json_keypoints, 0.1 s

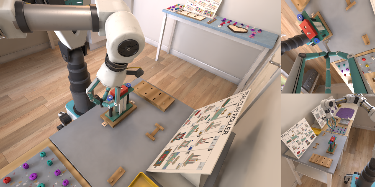R 509 -208 203, -32 -3 -95, 44 -89 -12, 10, tips 0 -13 199, 7 4 197, -11 7 199. Base. Camera 835 -450 637, -41 60 -69, 76 64 10
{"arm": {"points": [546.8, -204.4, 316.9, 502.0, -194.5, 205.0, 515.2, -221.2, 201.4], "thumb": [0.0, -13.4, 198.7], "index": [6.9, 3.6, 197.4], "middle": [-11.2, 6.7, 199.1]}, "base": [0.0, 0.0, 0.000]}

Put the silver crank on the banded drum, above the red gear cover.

{"arm": {"points": [554.7, -176.0, 327.2, 491.1, -169.1, 225.1, 499.8, -187.1, 220.5], "thumb": [0.0, -8.9, 197.7], "index": [7.7, 4.2, 197.7], "middle": [-6.3, 1.6, 197.1]}, "base": [0.0, 0.1, 0.000]}
